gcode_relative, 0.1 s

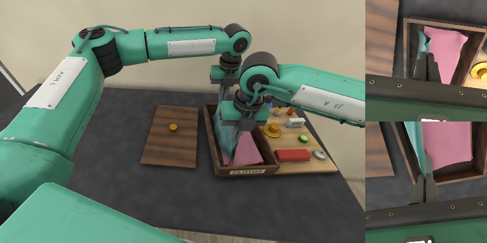R 472 -11 135, -1 1 -100, 34 -94 -2, 2. L 653 58 133, 0 0 -100, 33 -94 0, 2. Base. Head 20 46. Camera 132 28 520, 65 24 -72, 34 -94 0

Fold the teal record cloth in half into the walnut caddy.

T1 G91 G1 X2.7 Y-6.2 Z-6.0 A0.0 B0.0 C0.0 S0.0
T2 G91 G1 X2.2 Y-6.0 Z-5.6 A0.0 B0.0 C0.0 S0.0
